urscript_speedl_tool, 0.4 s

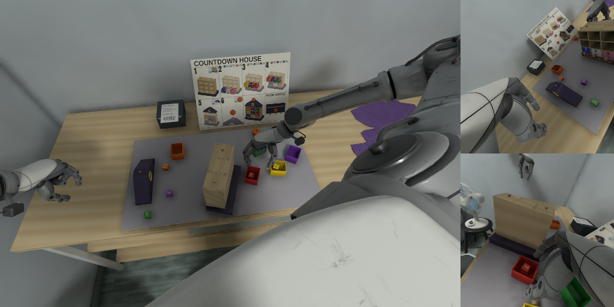R 109 673 422, -6 94 -33, -98 1 21, 58, tips 13 14 134, 25 89 136, 7 88 135, -11 44 71. L -443 548 256, 0 100 0, -25 0 -97, 17, tips 15 -27 134, 16 -74 135, 7 -47 80, -11 -44 71. Base. Head -33 55. Camera 759, 0 82 57, 100 0 0

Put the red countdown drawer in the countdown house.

speedl(in_tool([0.010, 0.035, 0.014, -0.02, 0.04, 0.06]), a=5) # right
rq_move(112) # right
set_thumb([0.001, -0.006, 0.000]) # right
set_index([0.000, -0.001, 0.000]) # right
set_middle([0.000, 0.006, 0.000]) # right
set_ring([0.003, 0.000, 0.001]) # right
speedl(in_tool([-0.001, 0.000, 0.000, 0.00, 0.00, 0.00]), a=5) # left
rq_move(215) # left
set_thumb([0.000, 0.000, 0.000]) # left
set_index([0.000, 0.000, 0.000]) # left
set_middle([0.000, 0.000, 0.000]) # left
set_ring([0.000, 0.000, 0.000]) # left
set_base([0.000, 0.000, 0.000])
set_head([0.00, 0.00])
